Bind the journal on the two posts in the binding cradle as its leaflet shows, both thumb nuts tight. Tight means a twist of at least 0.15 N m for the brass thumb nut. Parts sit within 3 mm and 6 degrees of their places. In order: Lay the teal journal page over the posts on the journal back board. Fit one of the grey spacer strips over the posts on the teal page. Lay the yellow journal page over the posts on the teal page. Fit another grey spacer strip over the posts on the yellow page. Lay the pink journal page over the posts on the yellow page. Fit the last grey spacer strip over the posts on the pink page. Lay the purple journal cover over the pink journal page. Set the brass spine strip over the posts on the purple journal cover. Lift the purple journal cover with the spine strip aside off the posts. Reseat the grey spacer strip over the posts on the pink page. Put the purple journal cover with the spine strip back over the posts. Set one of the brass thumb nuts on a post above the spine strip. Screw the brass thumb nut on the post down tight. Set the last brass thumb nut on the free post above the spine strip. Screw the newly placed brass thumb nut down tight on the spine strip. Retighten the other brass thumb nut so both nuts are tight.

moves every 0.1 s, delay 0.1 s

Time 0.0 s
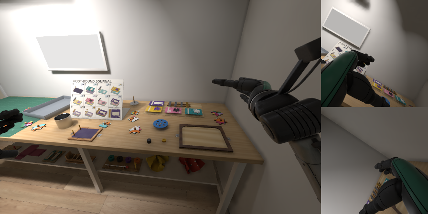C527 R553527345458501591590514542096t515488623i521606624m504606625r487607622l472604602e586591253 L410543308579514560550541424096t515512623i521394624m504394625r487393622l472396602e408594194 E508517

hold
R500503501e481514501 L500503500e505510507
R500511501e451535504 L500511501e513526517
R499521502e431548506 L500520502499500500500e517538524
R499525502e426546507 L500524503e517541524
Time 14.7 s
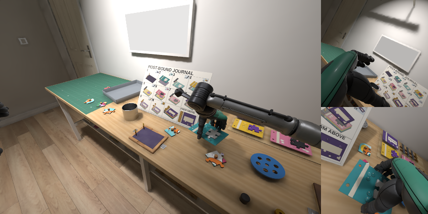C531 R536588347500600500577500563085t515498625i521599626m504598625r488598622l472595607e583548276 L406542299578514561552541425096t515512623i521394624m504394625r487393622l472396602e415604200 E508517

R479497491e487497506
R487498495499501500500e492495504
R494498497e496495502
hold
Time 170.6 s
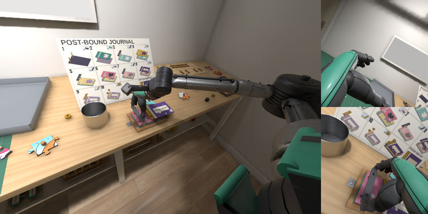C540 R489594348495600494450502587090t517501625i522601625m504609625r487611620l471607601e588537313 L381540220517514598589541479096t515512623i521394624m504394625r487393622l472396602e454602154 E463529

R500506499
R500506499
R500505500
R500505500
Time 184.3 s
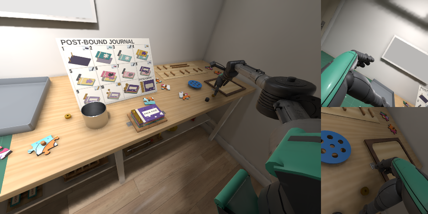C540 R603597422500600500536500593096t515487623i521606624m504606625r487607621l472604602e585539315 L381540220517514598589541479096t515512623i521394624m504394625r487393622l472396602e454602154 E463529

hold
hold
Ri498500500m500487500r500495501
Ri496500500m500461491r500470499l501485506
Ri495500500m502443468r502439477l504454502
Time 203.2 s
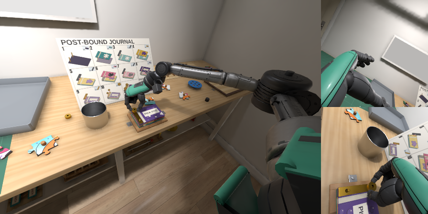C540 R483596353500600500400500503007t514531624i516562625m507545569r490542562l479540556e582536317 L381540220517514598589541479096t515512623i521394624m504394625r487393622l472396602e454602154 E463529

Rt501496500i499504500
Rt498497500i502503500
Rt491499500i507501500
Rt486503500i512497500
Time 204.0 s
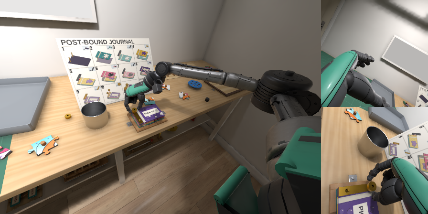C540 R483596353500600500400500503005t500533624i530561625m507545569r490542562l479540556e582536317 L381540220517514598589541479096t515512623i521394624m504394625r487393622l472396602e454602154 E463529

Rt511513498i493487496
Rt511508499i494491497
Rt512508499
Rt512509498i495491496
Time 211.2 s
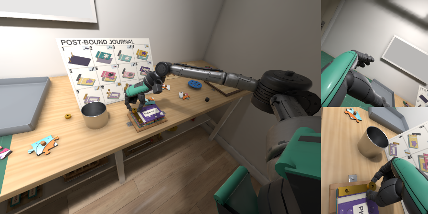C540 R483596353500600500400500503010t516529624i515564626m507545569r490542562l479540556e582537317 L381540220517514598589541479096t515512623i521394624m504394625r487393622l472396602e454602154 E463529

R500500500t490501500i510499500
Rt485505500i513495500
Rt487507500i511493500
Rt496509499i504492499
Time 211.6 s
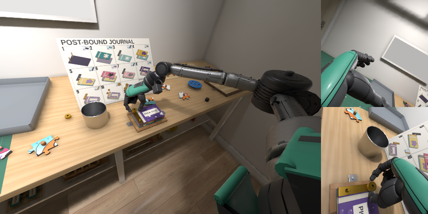C540 R483596353500600500400500503011t506528624i524565625m507545569r490542562l479540556e581537317 L381540220517514598589541479096t515512623i521394624m504394625r487393622l472396602e454602154 E463529

Rt505512499i497489498
Rt510514498i493486496
Rt512509499i494490497
hold
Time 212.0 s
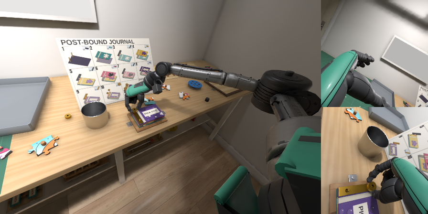C540 R483596353500600500400500503000t502536624i527557625m507545569r490542562l479540556e581537317 L381540220517514598589541479096t515512623i521394624m504394625r487393622l472396602e454602154 E463529

Rt512508498
Rt512509497i495491496
Rt513510497
Rt513511496i494490495
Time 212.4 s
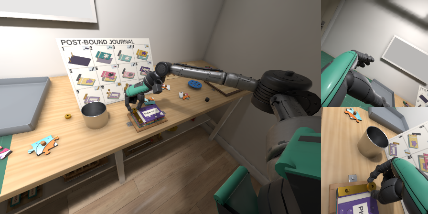C540 R483596353500600500400500503002t505534624i525558625m507545569r490542562l479540556e581537317 L381540220517514598589541479096t515512623i521394624m504394625r487393622l472396602e454602154 E463529

Ri495489495
Rt511514495
Rt510515495
Rt505500499i498501500
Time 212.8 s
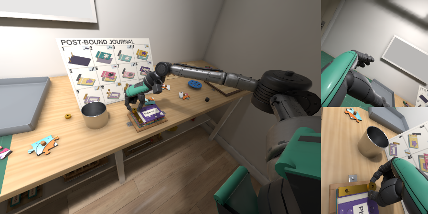C540 R483596353500600500400500503007t512531624i517562625m507545569r490542562l479540556e581537317 L381540220517514598589541479096t515512623i521394624m504394625r487393622l472396602e454602154 E463529

Rt503497499i498504500
Rt501496500i498505500
Rt498497500i501503500
Rt491499500i507501500
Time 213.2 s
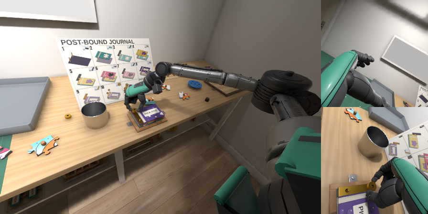C540 R483596353500600500400500503012t516528623i515566625m507545569r490542562l479540556e581537317 L381540220517514598589541479096t515512623i521394624m504394625r487393622l472396602e454602154 E463529

Rt486504500i512496500
Rt486507500i513493500
Rt492508500i507492500
Rt502510499i500490498
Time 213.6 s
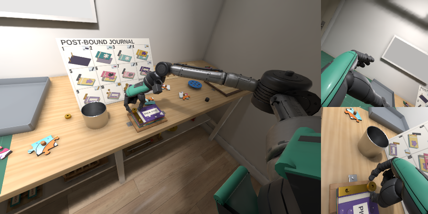C540 R483596353500600500400500503009t503530624i527564625m507545569r490542562l479540556e581537317 L381540220517514598589541479096t515512623i521394624m504394625r487393622l472396602e454602154 E463529

Rt509513498i494487496
Rt511513498i493487496
Rt511508499i494491497
Rt512508499
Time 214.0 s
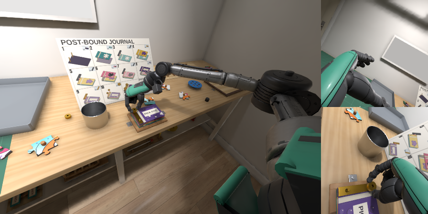C540 R483596353500600500400500503000t503537624i527557625m507545569r490542562l479540556e581537317 L381540220517514598589541479096t515512623i521394624m504394625r487393622l472396602e454602154 E463529

Rt512509498i495491496
Rt512510497
Rt513511496i495490495
Ri495489495
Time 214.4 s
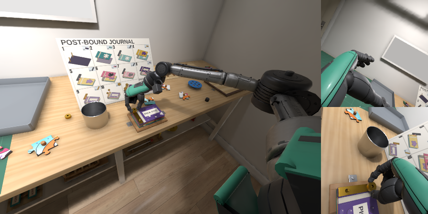C540 R483596353500600500400500503003t505534624i523559626m507545569r490542562l479540556e581537317 L381540220517514598589541479096t515512623i521394624m504394625r487393622l472396602e454602154 E463529

Rt512513495i495488495
Rt511514495
hold
Rt503499499i499502500
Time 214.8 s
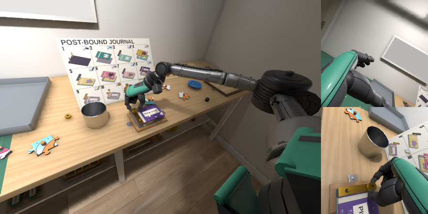C540 R483596353500600500400500503007t513531624i516562625m507545569r490542562l479540556e582537317 L381540220517514598589541479096t515512623i521394624m504394625r487393622l472396602e454602154 E463529

Rt502496499i499505500
R501500499t500496500
Rt495498500i505503500
R500500500t488502500i511499500
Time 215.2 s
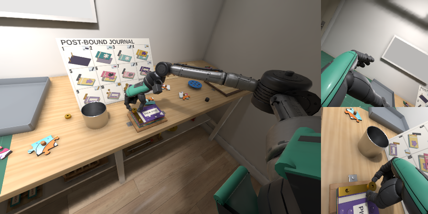C540 R483596353500600500400500503012t516528623i515566625m507545569r490542562l479540556e582537317 L381540220517514598589541479096t515512623i521394624m504394625r487393622l472396602e454602154 E463529

Rt485506500i514494500
Rt489508500i510492500
Rt497509500i502491499
Rt506512499i495489497
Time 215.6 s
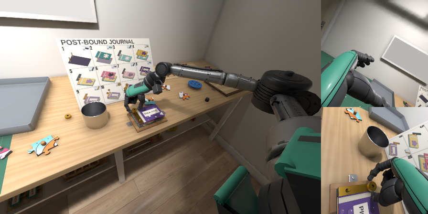C540 R483596353500600500400500503007t501532624i529562625m507545569r490542562l479540556e582537317 L381540220517514598589541479096t515512623i521394624m504394625r487393622l472396602e454602154 E463529

Rt511513498i493487496
Rt512508499i495490497
Ri496491497
Rt512509498i495491496
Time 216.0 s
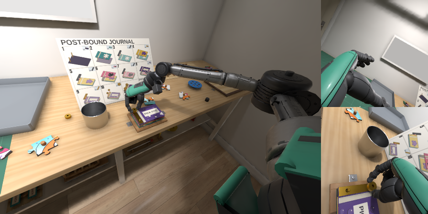C540 R483596353500600500400500503000t503536624i527557625m507545569r490542562l479540556e582537317 L381540220517514598589541479096t515512623i521394624m504394625r487393622l472396602e454602154 E463529

Rt512509497i494491495
Rt513510496i494490495
Ri495489496
Rt512513496i496488496
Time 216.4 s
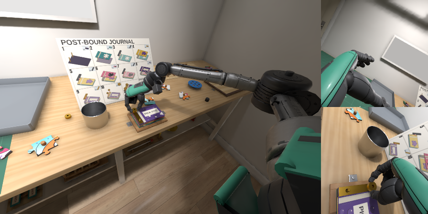C540 R483596353500600500400500503004t507533624i522560625m507545569r490542562l479540556e582537317 L381540220517514598589541479096t515512623i521394624m504394625r487393622l472396602e454602154 E463529

Rt511514495
Ri498487495
Rt504500500i498501500
Rt502497500i498504500
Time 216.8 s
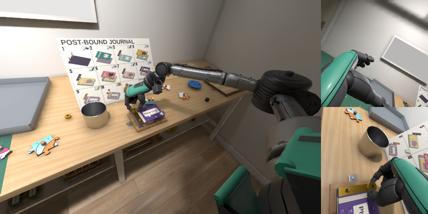C540 R483596353500600500400500503007t514531624i517562625m507545569r490542562l479540556e582537317 L381540220517514598589541479096t515512623i521394624m504394625r487393622l472396602e454602154 E463529

Rt500496500i499505500
Rt496497499i502503499
Rt490500500i508500500
Rt486504500i513496500
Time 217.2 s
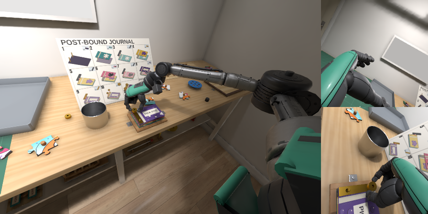C540 R483596353500600500400500503013t515527624i515567625m507545569r490542562l479540556e582537317 L381540220517514598589541479096t515512623i521394624m504394625r487393622l472396602e454602154 E463529

Rt487507500i513493500
Rt494508499i506492499
Rt503511499i498490498
Rt510513498i493487496
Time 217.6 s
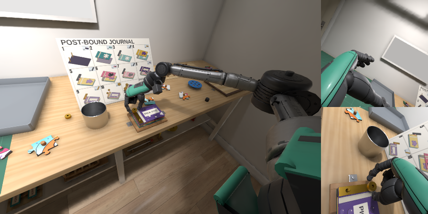C540 R483596353500600500400500503004t500533624i530561625m507545569r490542562l479540556e582537317 L381540220517514598589541479096t515512623i521394624m504394625r487393622l472396602e454602154 E463529

Rt513509499i494490497
hold
hold
Rt511509497i495490496
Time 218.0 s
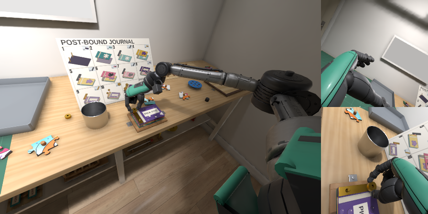C540 R483596353500600500400500503001t504535624i526558625m507545569r490542562l479540556e582537317 L381540220517514598589541479096t515512623i521394624m504394625r487393622l472396602e454602154 E463529

Rt512510497i494490496
Rt513511496i494490495
Ri495489495
Rt512514495i496488495
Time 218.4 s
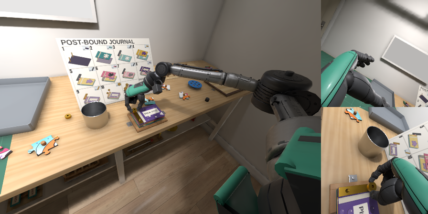C540 R483596353500600500400500503005t507532624i521560625m507545569r490542562l479540556e582537317 L381540220517514598589541479096t515512623i521394624m504394625r487393622l472396602e454602154 E463529

Ri498487496
Rt505500499i498501500
Rt502498499i499503500
Rt501496500i499505500
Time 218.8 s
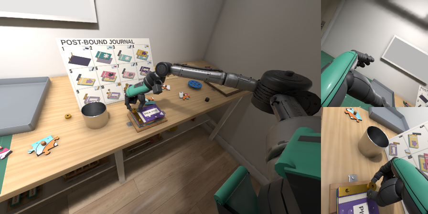C540 R483596353500600500400500503008t515531624i515563625m507545569r490542562l479540556e582537317 L381540220517514598589541479096t515512623i521394624m504394625r487393622l472396602e454602154 E463529

Rt499497500i501503500
Rt493499500i506501500
Rt487503500i511497500
Rt485506500i513494500
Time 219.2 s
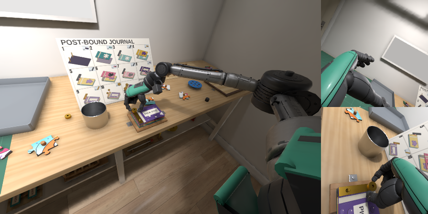C540 R483596353500600500400500503013t514527624i517567625m507545569r490542562l479540556e582537317 L381540220517514598589541479096t515512623i521394624m504394625r487393622l472396602e454602154 E463529

Rt491508500i509493500
Rt500510499i501491498
Rt508512499i495488497
Rt511513498i493486496
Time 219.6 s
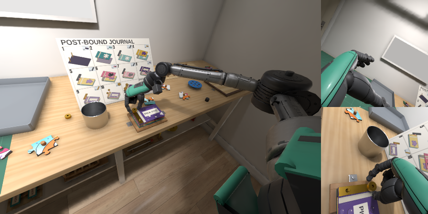C540 R483596353500600500400500503002t501535624i529559625m507545569r490542562l479540556e582537317 L381540220517514598589541479096t515512623i521394624m504394625r487393622l472396602e454602154 E463529

Rt512508499i495491497
Ri495491496
Rt512509498i495491496
Rt512510497i495490496
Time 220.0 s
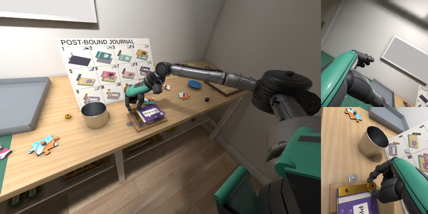C540 R483596353500600500400500503001t504535624i526558625m507545569r490542562l479540556e582537317 L381540220517514598589541479096t515512623i521394624m504394625r487393622l472396602e454602154 E463529

Rt513511496i495490495
Ri495489495
Rt512513495i495488495
Rt511514495
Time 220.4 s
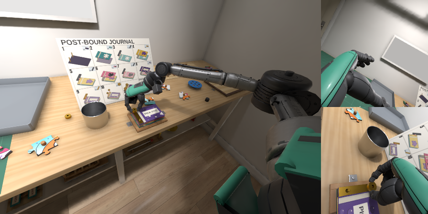C540 R483596353500600500400500503006t508532624i521561625m507545569r490542562l479540556e582537317 L381540220517514598589541479096t515512623i521394624m504394625r487393622l472396602e454602154 E463529

Ri499487496
Rt504499499i499502500
Rt502496500i499505500
hold
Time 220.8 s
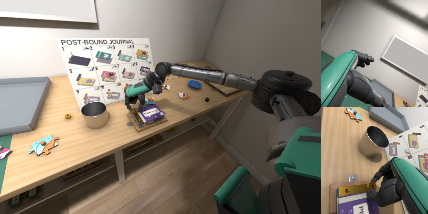C540 R483596353500600500400500503008t515530624i515563625m507545569r490542562l479540556e582537317 L381540220517514598589541479096t515512623i521394624m504394625r487393622l472396602e454602154 E463529

Rt495497500i503503500
R500500500t489501500i510499500
Rt485505500i513495500
Rt488507500i512493500
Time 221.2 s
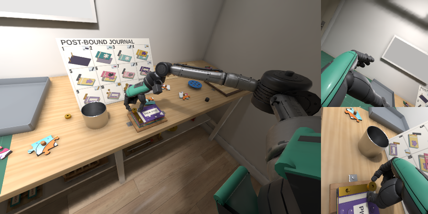C540 R483596353500600500400500503014t511527624i519567625m507545569r490542562l479540556e582537317 L381540220517514598589541479096t515512623i521394624m504394625r487393622l472396602e454602154 E463529

Rt496509499i504492499
Rt505512499i497489498
Rt510514498i493486496
Rt512509499i494490497
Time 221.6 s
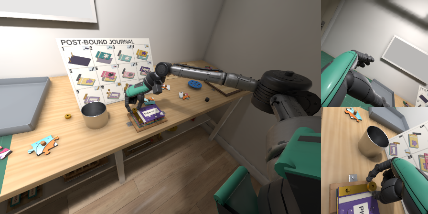C540 R483596353500600500400500503000t502536624i528558625m507545569r490542562l479540556e582537317 L381540220517514598589541479096t515512623i521394624m504394625r487393622l472396602e454602154 E463529

hold
Rt512508498i495491496
Rt512509497i495491495
Rt513510496i495490495
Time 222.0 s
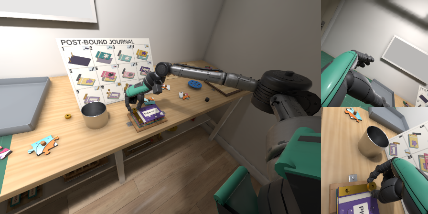C540 R483596353500600500400500503001t504535624i526558625m507545569r490542562l479540556e582537317 L381540220517514598589541479096t515512623i521394624m504394625r487393622l472396602e454602154 E463529

Ri495490495
Rt512513496i495489496
Rt511514496
Rt510515495i498487496
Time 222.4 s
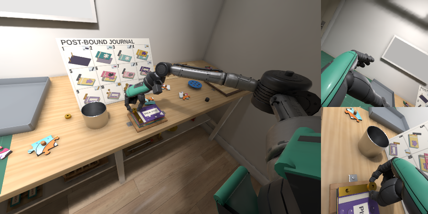C540 R483596353500600500400500503006t509532624i520561625m507545569r490542562l479540556e582537317 L381540220517514598589541479096t515512623i521394624m504394625r487393622l472396602e454602154 E463529

Rt505500499i498501500
Rt503497499i498503500
Rt502496500i498505500
Rt498497500i501503500
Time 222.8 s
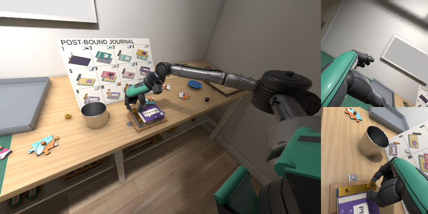C540 R483596353500600500400500503010t515530624i516564626m507545569r490542562l479540556e582537317 L381540220517514598589541479096t515512623i521394624m504394625r487393622l472396602e454602154 E463529

Rt492499500i507501500
Rt486503500i512496500
Rt486507500i513493500
Rt492508500i507492499
